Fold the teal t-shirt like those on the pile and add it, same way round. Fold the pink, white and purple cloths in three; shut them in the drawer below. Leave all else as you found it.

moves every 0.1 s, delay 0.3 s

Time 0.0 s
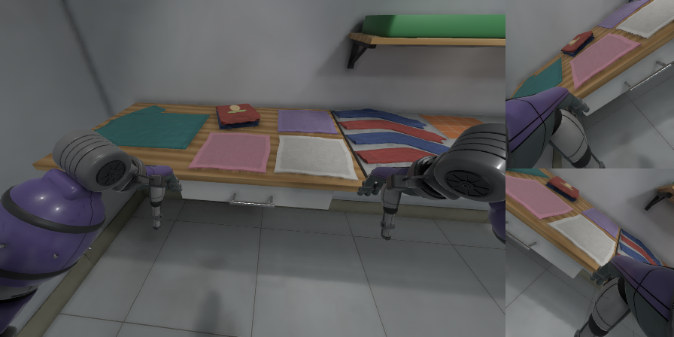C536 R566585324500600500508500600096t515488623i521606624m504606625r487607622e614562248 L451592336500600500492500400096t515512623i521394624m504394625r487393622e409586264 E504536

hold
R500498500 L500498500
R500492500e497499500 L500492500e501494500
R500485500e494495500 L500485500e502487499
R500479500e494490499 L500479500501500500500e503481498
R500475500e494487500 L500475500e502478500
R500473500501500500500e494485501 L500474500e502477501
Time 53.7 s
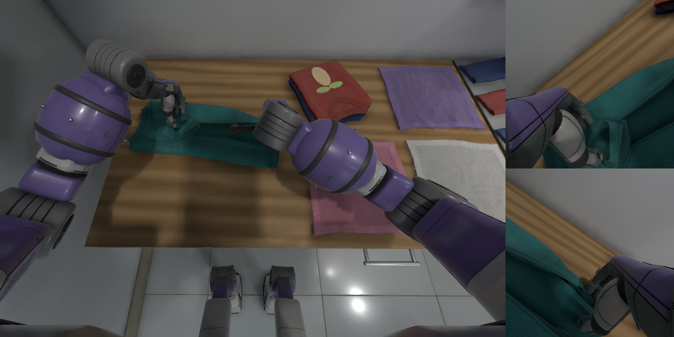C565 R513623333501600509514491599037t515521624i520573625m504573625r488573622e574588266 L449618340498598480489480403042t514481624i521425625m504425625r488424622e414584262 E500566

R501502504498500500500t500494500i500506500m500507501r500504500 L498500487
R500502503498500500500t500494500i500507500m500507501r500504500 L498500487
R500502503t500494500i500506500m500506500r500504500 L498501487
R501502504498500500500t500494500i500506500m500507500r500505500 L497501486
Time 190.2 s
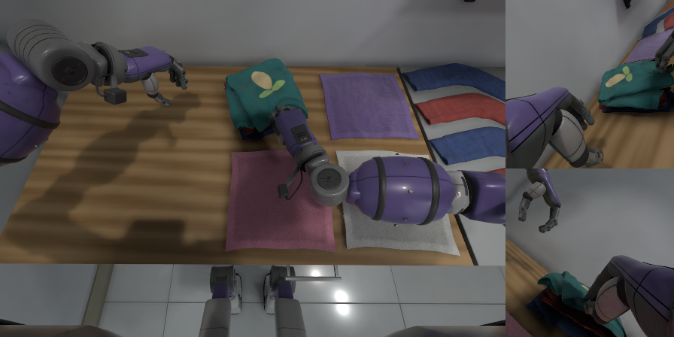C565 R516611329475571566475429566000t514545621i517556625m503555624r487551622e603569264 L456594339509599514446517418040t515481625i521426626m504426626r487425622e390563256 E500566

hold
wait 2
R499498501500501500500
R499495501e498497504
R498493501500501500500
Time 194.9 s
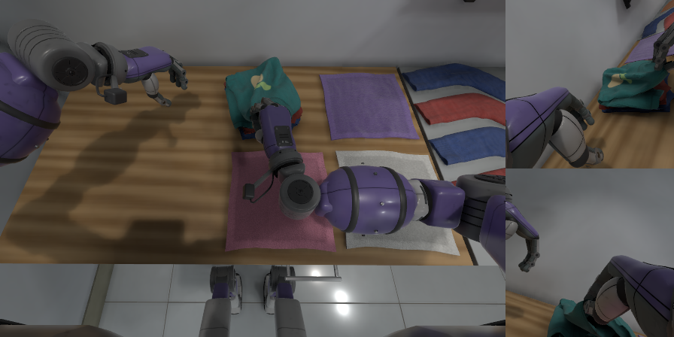C565 R503599325463560571509426566000t514545621i517556625m503555624r487551622e592578265 L456594339509599514446517418040t515481625i521426626m504426626r487425622e390563256 E500566

hold
hold
hold
hold
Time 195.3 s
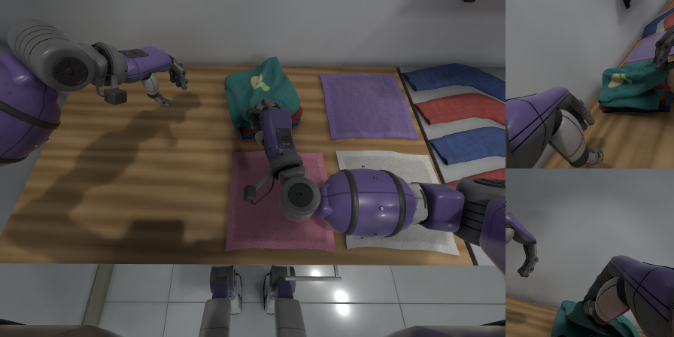C565 R502599324459557571514427567000t514545621i517556625m503555624r487551622e592579264 L456594339509599514446517418040t515481625i521426626m504426626r487425622e390563256 E500566

hold
hold
R500500500500500501500
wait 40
R500502500501500499500
R500505499501499498500
R500507498501499497500e500499502
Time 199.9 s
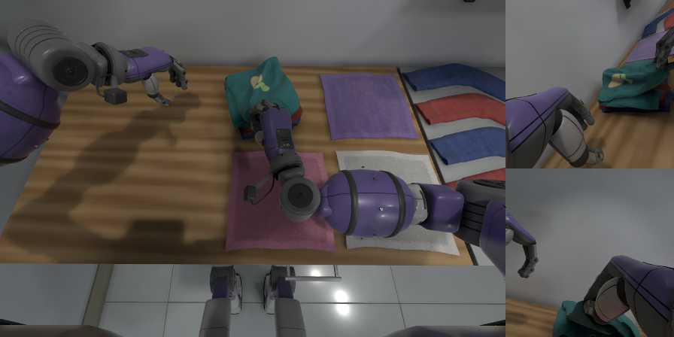C565 R502599324459557571514427567000t514545621i517556625m503555624r487551622e592579263 L456594339509599514446517418040t515481625i521426626m504426626r487425622e390563256 E500566

R500508498501499497500
R500508498501499497500
R501509498501499497500
R501509498501499497500
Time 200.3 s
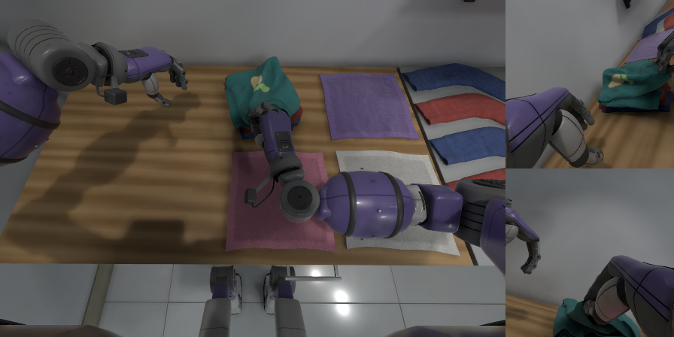C565 R502601323460557572511425566000t514545621i517556625m503555624r487551622e592579264 L456594339509599514446517418040t515481625i521426626m504426626r487425622e390563256 E500566

R501509499501499496500
R501508499501499496500
R502508499501499496500
R502507500501499496500
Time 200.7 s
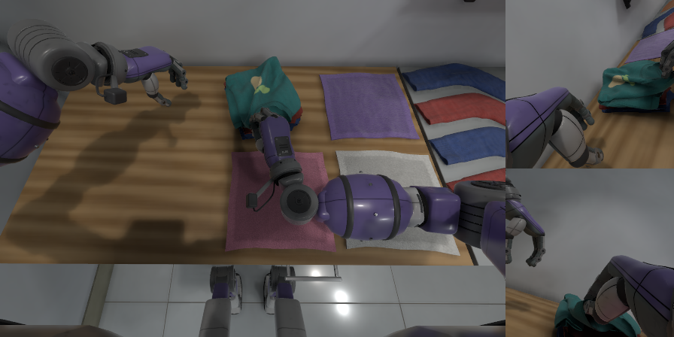C565 R502605322461558572507424565000t514545621i517556625m503555624r487551622e592580263 L456594339509599514446517418040t515481625i521426626m504426626r487425622e390563256 E500566

R502507500501498495500
R502506501501498495500
R503505501501499495500
R503504501501499495500
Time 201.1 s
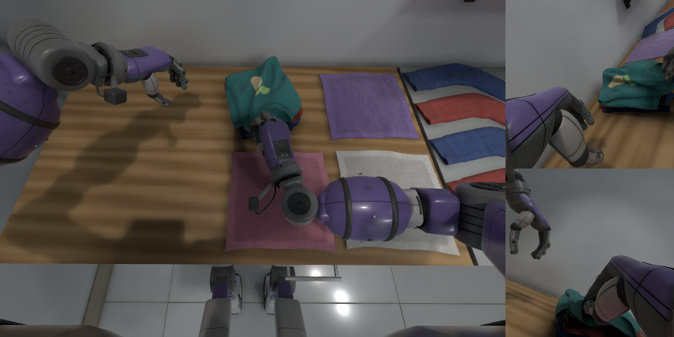C565 R503608322464559572501423564000t514545621i517556625m503555624r487551622e593580263 L456594339509599514446517418040t515481625i521426626m504426626r487425622e390563256 E500566

R504504501501499496500
R504503501501499496500
R504502501501499496500
R503502502501499497500e503494504
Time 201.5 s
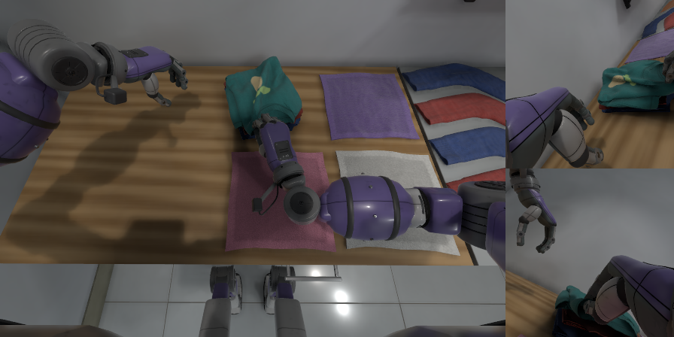C565 R504610323467561572494422563000t514545621i517556625m503555624r487551622e594579263 L456594339509599514446517418040t515481625i521426626m504426626r487425622e390563256 E500566

R503502502500499497500
hold
hold
hold
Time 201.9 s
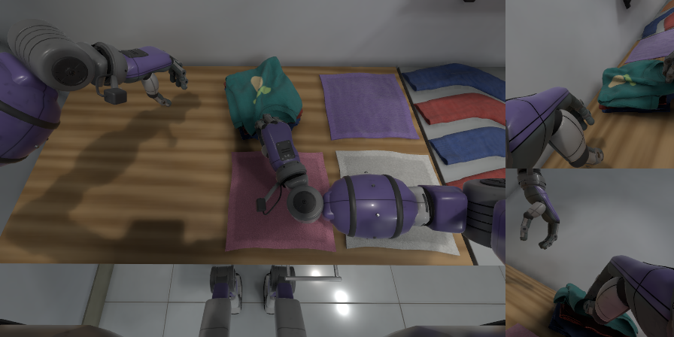C565 R506611323469561573489422561000t514545621i517556625m503555624r487551622e595578263 L456594339509599514446517418040t515481625i521426626m504426626r487425622e390563256 E500566

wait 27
R500500502
R500500503
R500500504
R500501505t505521490i503482493
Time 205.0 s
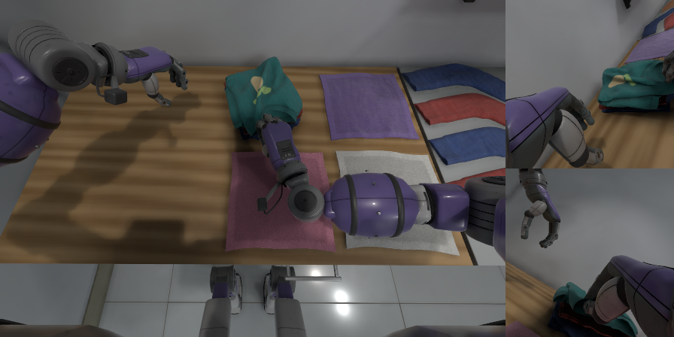C565 R506612323469562572488422562000t514545621i517556625m503555624r487551622e595577264 L456594339509599514446517418040t515481625i521426626m504426626r487425622e390563256 E500566

R500500504t504515494i503486495m501496499r500502500
R500499502t501501500i501496498m501501500r500506500
R500498501t498489503i498504500m500506502r500510500
R500498502i499502500m500505502r500506500
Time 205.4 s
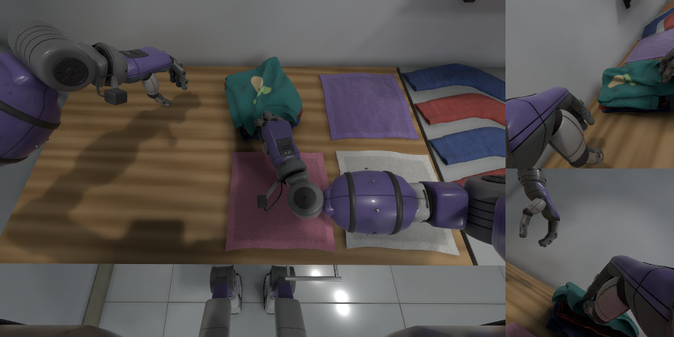C565 R506612325469562572488422562000t516545621i522556625m504554624r487551622e595577264 L456594339509599514446517418040t515481625i521426626m504426626r487425622e390563256 E500566

R500497502t499485502i500507500m500508501r500507500
R500498502t500495501i500502500m500502500r500502500
R500498501t500495500i500505500m500505500r500505500
R499498501t500499500i500502500m500502500r500502500
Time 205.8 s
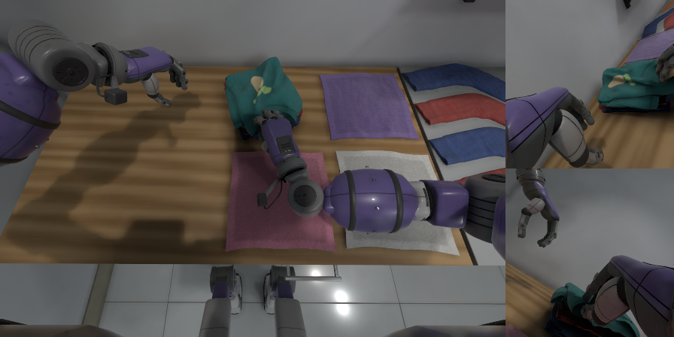C565 R506611326469562572488422562008t515536624i521559625m504559626r487559622e595577265 L456594339509599514446517418040t515481625i521426626m504426626r487425622e390563256 E500566

R499498502t500496500i500505500m500505500r500505500
R500498502t500499500i500502500m500501500r500502500
R500498501t500495500i500505500m500505500r500505500
R500498501
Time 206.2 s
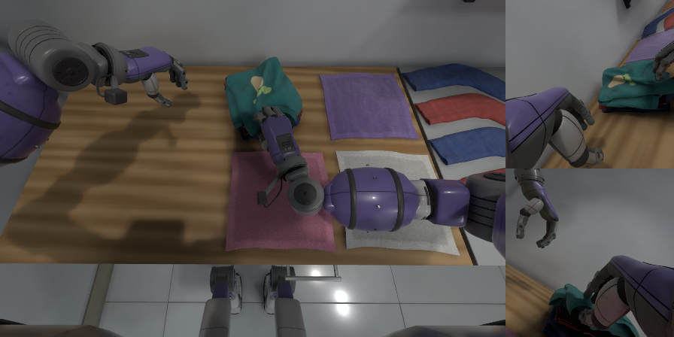C565 R506610327469562572488422562019t515530625i521564625m504564626r487564622e595576265 L456594339509599514446517418040t515481625i521426626m504426626r487425622e390563256 E500566

R501499498
R502499495
R503500491
R504500490
